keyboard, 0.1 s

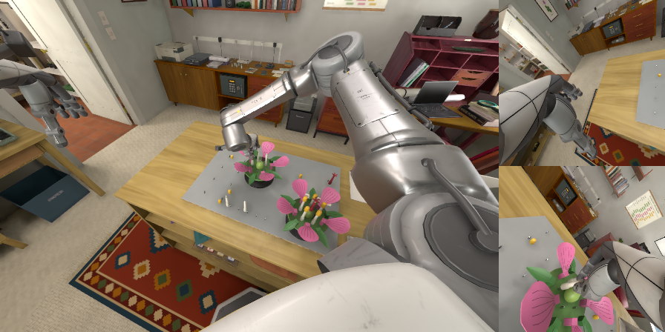R 16 530 562, 27 96 6, 18 -11 98, 0, tips 16 38 134, 18 57 135, 7 49 68, -11 47 60. L -397 211 321, 0 100 0, 42 0 -91, 104, tips 9 10 133, 25 -112 135, 6 -113 135, -11 -113 131. Base. Head -25 47. Camera 693, 0 73 68, 100 0 0

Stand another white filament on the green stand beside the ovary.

R> d1 f2
